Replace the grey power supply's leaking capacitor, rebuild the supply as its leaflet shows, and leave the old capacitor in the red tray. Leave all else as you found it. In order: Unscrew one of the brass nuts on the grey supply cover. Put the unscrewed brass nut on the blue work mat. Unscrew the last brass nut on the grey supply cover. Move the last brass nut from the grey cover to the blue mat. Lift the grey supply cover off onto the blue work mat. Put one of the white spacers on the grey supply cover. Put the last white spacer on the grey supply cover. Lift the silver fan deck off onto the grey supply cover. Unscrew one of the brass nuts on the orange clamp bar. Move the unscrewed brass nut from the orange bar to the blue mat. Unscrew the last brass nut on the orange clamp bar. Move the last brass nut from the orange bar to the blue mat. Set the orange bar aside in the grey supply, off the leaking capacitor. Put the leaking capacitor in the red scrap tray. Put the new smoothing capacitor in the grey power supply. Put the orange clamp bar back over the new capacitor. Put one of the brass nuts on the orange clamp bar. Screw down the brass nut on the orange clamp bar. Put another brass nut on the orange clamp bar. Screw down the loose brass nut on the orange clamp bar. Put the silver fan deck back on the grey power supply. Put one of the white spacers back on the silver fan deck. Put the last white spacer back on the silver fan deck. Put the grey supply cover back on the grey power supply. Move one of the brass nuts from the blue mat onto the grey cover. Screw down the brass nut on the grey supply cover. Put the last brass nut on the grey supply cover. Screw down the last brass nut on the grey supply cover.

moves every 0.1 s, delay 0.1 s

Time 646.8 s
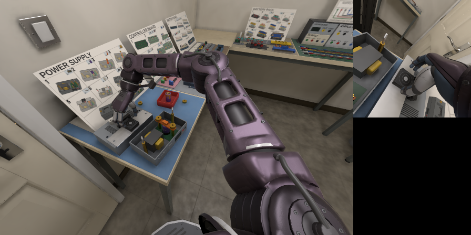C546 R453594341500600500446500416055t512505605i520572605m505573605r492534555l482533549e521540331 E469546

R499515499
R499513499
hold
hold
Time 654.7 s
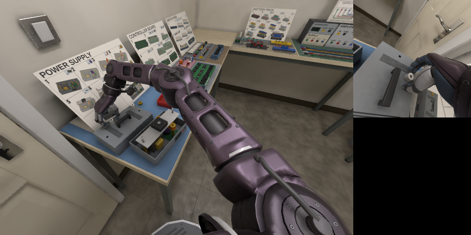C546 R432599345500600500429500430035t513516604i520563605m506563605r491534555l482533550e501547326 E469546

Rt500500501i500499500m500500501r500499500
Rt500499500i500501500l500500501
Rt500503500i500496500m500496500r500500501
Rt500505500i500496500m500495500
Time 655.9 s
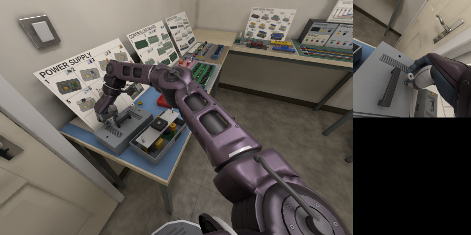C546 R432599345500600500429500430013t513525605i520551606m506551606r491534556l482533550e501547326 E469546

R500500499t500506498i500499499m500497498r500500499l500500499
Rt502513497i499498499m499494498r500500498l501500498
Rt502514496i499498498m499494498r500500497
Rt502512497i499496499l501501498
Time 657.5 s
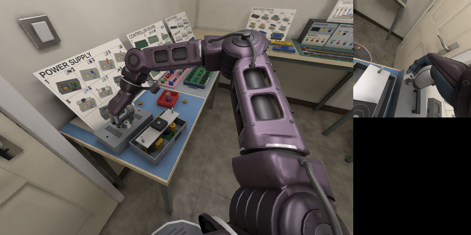C546 R460582325500600500425500433010t513528604i520550605m505550605r492535548l482534543e537529330 E469546

R529491477
R519494484
R511497491500501499500
Rt501512496i499495498m500492497r500501499
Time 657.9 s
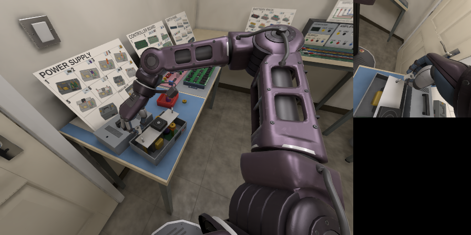C546 R471579317500600500425500434010t513528604i520550605m504550605r492535547l482535543e551526326 E469546

Rt500510497i499496499m501494498
R499499499
hold
hold
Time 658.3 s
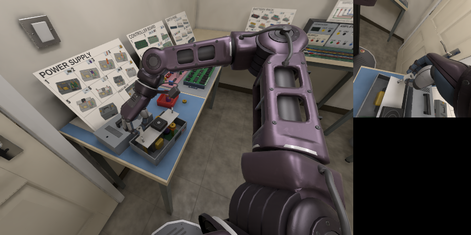C546 R471579317500600500424500435011t513527604i520550605m506551606r492536547l482535543e551525326 E469546

hold
R499504499
R498508498
R498512498
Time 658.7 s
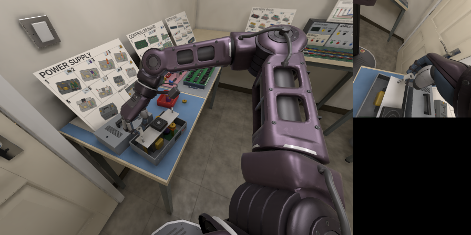C546 R471580317500600500424500435011t513527604i520550605m506551606r492536547l482535543e551526326 E469546

R499513498
R500514499
R500514499
R499515499e499505502
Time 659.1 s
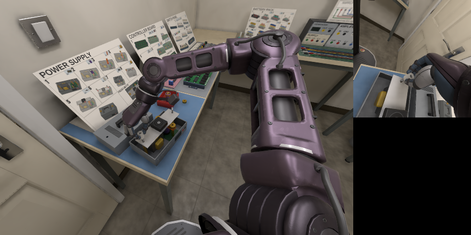C546 R471586317500600500424500435011t513527604i520550605m506551606r492536547l482535543e551529327 E469546

R499516499e498505502
R499513499e500503501
R500509499
R499504499t501510497m499493497
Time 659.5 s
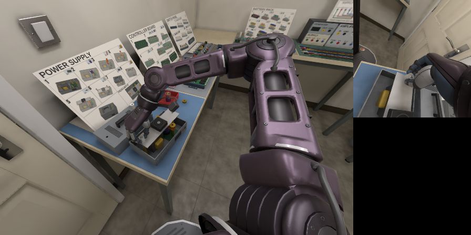C546 R471591317500600500424500435011t513527604i520550605m506551606r492536547l482535543e550530328 E469546

hold
hold
Rt501508498i499497499m500495498
Rt500503499i500499499m500498499
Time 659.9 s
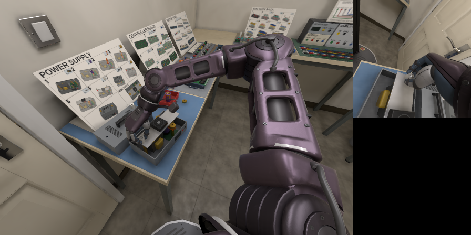C546 R471591317500600500424500435011t513527605i520550605m505551606r492536547l482535543e550530328 E469546

Rt500499500i500501500m500501500
R500499499t500497500i500503500m500504500
R500492499t500495500i500505500m500506500
R499485500t499493500i500507500m500508500r500499504l500500502
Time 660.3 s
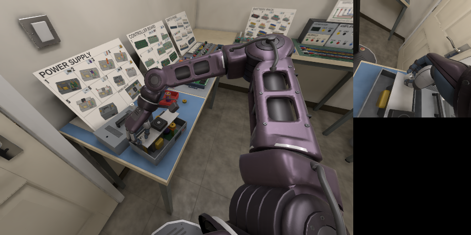C546 R471590317500600500424500435017t513524605i520553605m506554606r492536547l482535543e550530328 E469546

R497482504500501500500t499496500m500505500r500499503l500499503
R495486510500502500500r500498506l500498505
R489495522500504500500r500500503l500499503
R484502535500507500500r500500503e484504505
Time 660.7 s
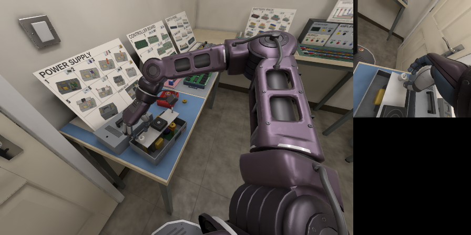C546 R469585322500600500422500437026t512520605i520558605m506559606r492534552l482533547e549529328 E469546

R480507544500509500500r500500502l501500501e478506506
R478508549500509500500l501500501e474510507
R478509550501509500500r500500502e470512507
R478508551501510500500r500500501l500500501e469518507
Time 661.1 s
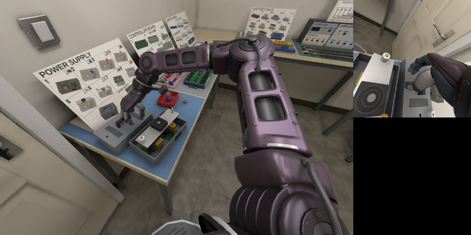C546 R460588340500600499416500446026t512520605i520558605m506559606r492534554l482533548e538532330 E469546

R478508551501510500500l500500501
R478508549501510500500r500499501l500500502
R479507545501509500500
R482506540501508500500
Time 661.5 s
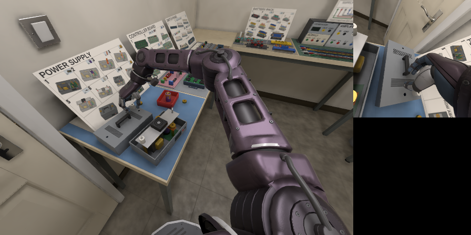C546 R452591360500600499409500458026t512520605i520558605m506559606r492534555l482533550e523541332 E469546

R487505529501506500500
R491503518501504500500
R495501508
R498500502501501500500
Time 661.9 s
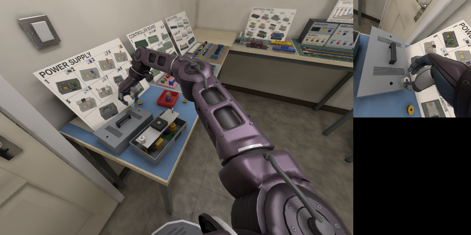C546 R448593368500600499407500463026t512520605i520558605m506559606r492534556l482533550e513545330 E469546

hold
hold
R500499499
hold
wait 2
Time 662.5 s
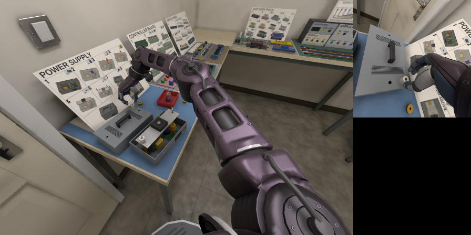C546 R448593369500600500407500464026t512520605i520558605m506559606r492534556l482533550e511546330 E469546

R500506499
R500512500
R500515500
R500512499
R500508499
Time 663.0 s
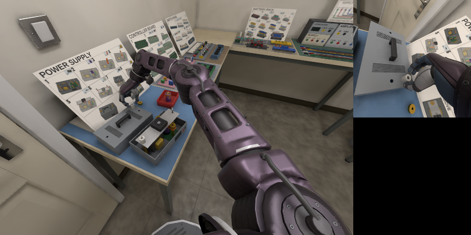C546 R448597369500600500407500464026t512520605i520558605m506559606r492534556l482533550e511548330 E469546

hold
hold
hold
Rt500506500i500496500m500494500
hold
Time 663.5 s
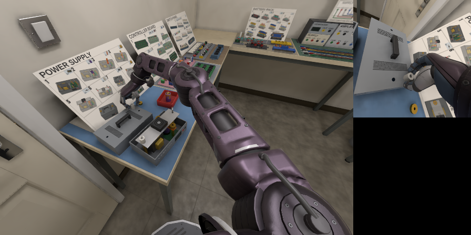C546 R448599369500600500407500464026t512520605i520558605m506559606r492534556l482533550e511549330 E469546

Rt500506500i500496500m500494500
R500499498t500505500i500496500m500494500
Rt500505500i500496500m500494500
Rt500505499i500495500m500494499
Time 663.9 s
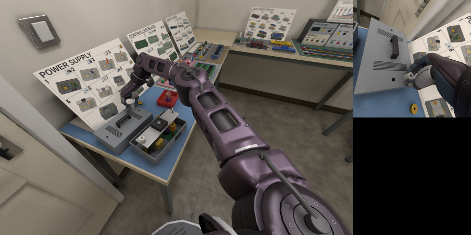C546 R448599369500600500407500464014t513526605i520554605m506552606r492534556l482533550e511549330 E469546

Rt500503499i500499500m500498499
Rt501509497i499498499m499496498r500500499l500500499
Rt501514495i499496498m499494497r500500497l500500498
R500498499t502517494i499493497m499492496
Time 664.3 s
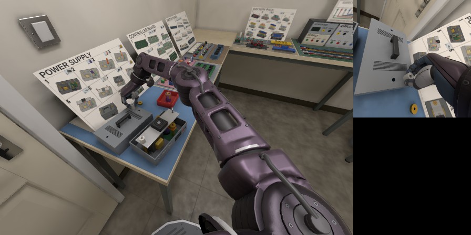C546 R448599369500600500407500464011t513527605i520552605m505550606r492534555l482533550e511549330 E469546

R500491499t501515495l501500498
R502484498t501512496i499493498m500493497r500500498l501500498
R511483495t500510497i499495499m500494498r500500498e521483503
R523485491500501500500r500500498l500500498
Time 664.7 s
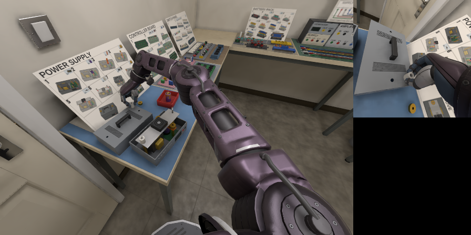C546 R449595369500600500407500464010t513529604i520552605m505549605r492534552l483533547e514546331 E469546

R536485486500502500500t500510497r500500498l500500498
R545484483500503500500r500500498
R550482481t500512497i498494498m500494497r500500498l500500498
R551482480499502500500t501513496i498493498m500493497e561485491
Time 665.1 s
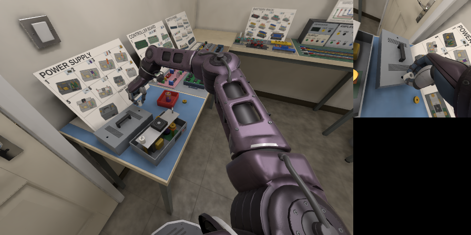C546 R464590364500600500406500467010t513528604i520552605m505550606r492533550l482533545e538538332 E469546

R551482480499502500500t501515495m499492496r499501498e558488487
R551482481499502500500l500501499e554490484
R547484483500502500500e548495483
R541486485500502500500i499492497r500501499
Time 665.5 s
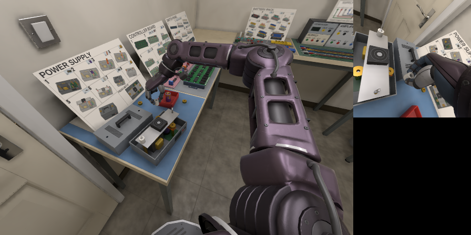C546 R484583358499600500405499470009t513529604i520552605m505549605r491534548l482534544e560534326 E469546

R530489488
R519492492499501499500
R509496496t500512496i499494498m501494497r500501500l500501499
Rt500510497i499495499m501495498
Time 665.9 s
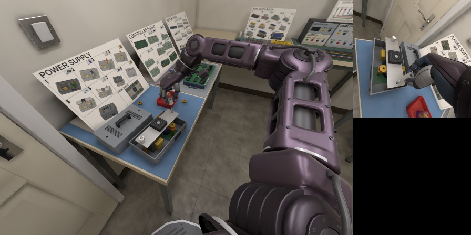C546 R495579354500600500404500471009t513529604i520551605m504549605r492535547l482534543e568535322 E469546

hold
hold
hold
R500504499
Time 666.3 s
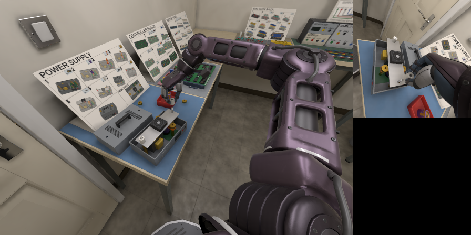C546 R495579354500600500404500472010t513528605i520552606m506550606r492536547l482535542e568535322 E469546

R500508500
R500512500
R500513500
R500513499
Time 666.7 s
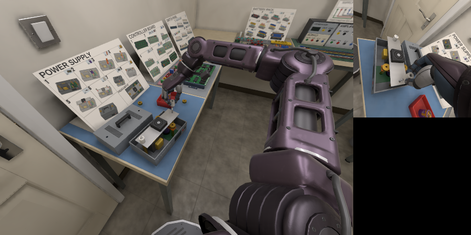C546 R495582354500600499404500472010t513528605i520552606m506550606r492536547l482535542e568536322 E469546

R500514499
R499515499
R500517499t500511496i499493497m499493497
R500513499t500510497i499494498m499494497
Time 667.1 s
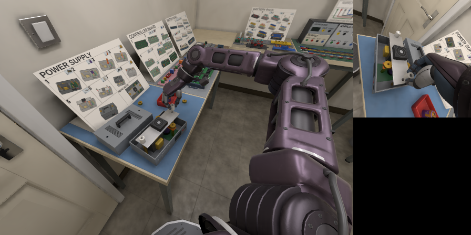C546 R495588354500600499404500472010t512528605i520552606m506550606r492536547l482535542e569539323 E469546

R500509499t500511497m499493497
Rt500512496i498493498
R500502499t500509497i499494498m500494497
R500500499
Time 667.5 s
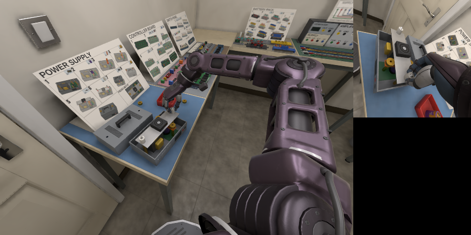C546 R495591354500600499404500472010t512529604i520552605m505550606r492536547l482535542e568540323 E469546

hold
Rt500511496
Rt500506499i499497499m500497499
Rt500500501i499500500m500499500
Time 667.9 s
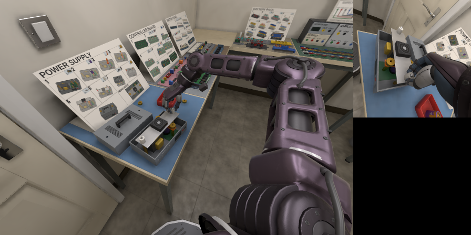C546 R495592354500600499404500472010t512529604i520552605m505550605r492536547l482535542e569540323 E469546

Rt500498500i500502500m500502500
Rt500496500i500504500m500504500
R500495499t500492499i500507500m500508499r500500501l500499501
R500486499i500507500m500508500r500499504l500498504
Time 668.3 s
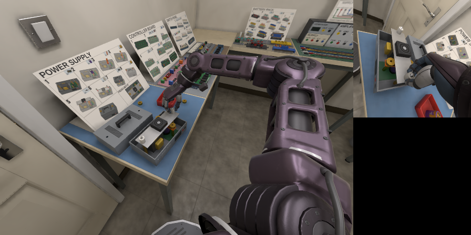C546 R495591354500600499404500472014t512527605i520554605m505552606r492536547l482535542e569540323 E469546

R495479498501502500500t500495500i500503500m500505500r500499503l500499503e500490498
R487478497500506500500i500499500m500501500r500499505l501498503e496486499
R473484495500512500500r500499504l501499504
R458494493500519500500t501501500r500499504
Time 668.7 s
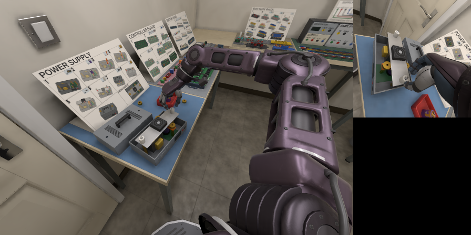C546 R492584354500600500403500477027t512520605i520559605m505559605r492534552l482533546e567535323 E469546

R447503491500525500500r500500502
R442509490500527500500r500500502
R440510489500528500500l500500501e458483510
R440511489501528500500e453489510
